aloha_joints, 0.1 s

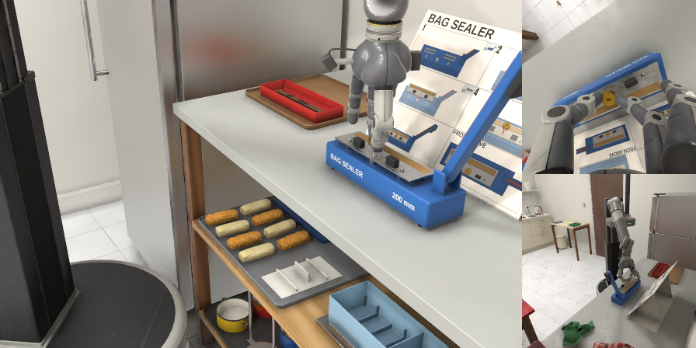R joints 25 74 23 58 -44 61 -114, 745 -175 112, 1 0 -100, -10 99 0, 19, tips 0 -23 175, 30 95 176, 0 20 178, -30 95 176. Torso joints 945. Base. Camera 666 -1195 547, -11 88 -46, 99 12 -1
[0.444, 1.295, 0.393, 1.016, -0.766, 1.061, -1.981, 0.13, 0.000, -0.023, 0.175, 0.030, 0.095, 0.176, 0.000, 0.020, 0.178, -0.030, 0.095, 0.176, 0.945, 0.000, 0.000, 0.000]

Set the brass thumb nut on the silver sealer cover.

[0.445, 1.304, 0.393, 1.011, -0.768, 1.058, -1.990, 0.03, 0.000, -0.012, 0.172, 0.030, 0.095, 0.176, 0.000, 0.003, 0.171, -0.030, 0.095, 0.175, 0.945, 0.000, 0.000, 0.000]
